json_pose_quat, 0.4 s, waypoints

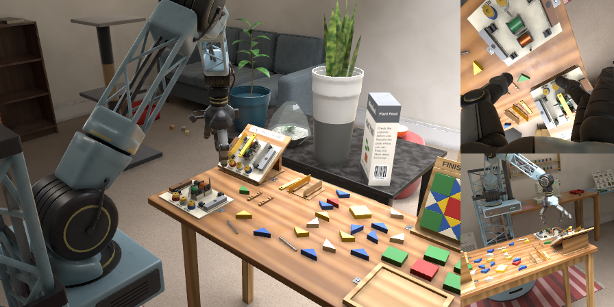R 714 280 145, 3 4 -100, 55 83 5, 85, tips 0 -61 176, 30 121 160, 0 47 177, -30 125 156. Base. Camera -212 -713 754, 64 65 -41, 71 -71 -2
{"arm": {"position": [0.714, 0.280, 0.145], "rotation": [0.011, 0.290, 0.957, 0.023], "gripper": 0.085, "thumb": [0.000, -0.061, 0.176], "index": [0.030, 0.121, 0.160], "middle": [0.000, 0.047, 0.177], "ring": [-0.030, 0.125, 0.156]}, "base": [0.000, 0.000, 0.000]}

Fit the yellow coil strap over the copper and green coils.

{"arm": {"position": [0.740, 0.255, 0.155], "rotation": [0.015, 0.390, 0.920, 0.030], "gripper": 0.055, "thumb": [0.000, -0.047, 0.173], "index": [0.030, 0.125, 0.156], "middle": [0.000, 0.029, 0.160]}}
